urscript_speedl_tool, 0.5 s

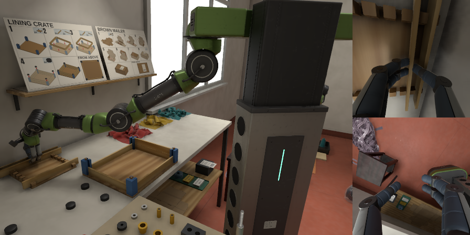R 745 424 1254, 0 100 8, 2 8 -100, 44, tips 0 -31 146, 12 30 146, -12 30 146. L -655 516 931, -16 98 10, -84 -19 51, 2, tips 0 9 143, 12 -10 146, -12 -10 146. Base. Camera 553, 1 31 95, 100 -2 0

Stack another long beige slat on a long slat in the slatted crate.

speedl(in_tool([0.000, 0.000, 0.000, 0.00, 0.00, 0.00]), a=5) # right
rq_move(166) # right
set_thumb([0.000, 0.000, 0.000]) # right
set_index([0.000, 0.000, 0.000]) # right
set_middle([0.000, 0.000, 0.000]) # right
speedl(in_tool([0.001, 0.003, -0.012, 0.00, 0.00, 0.00]), a=5) # left
rq_move(255) # left
set_thumb([0.000, 0.000, 0.000]) # left
set_index([0.000, 0.000, 0.000]) # left
set_middle([0.000, 0.000, 0.000]) # left
set_base([0.000, 0.000, 0.000])
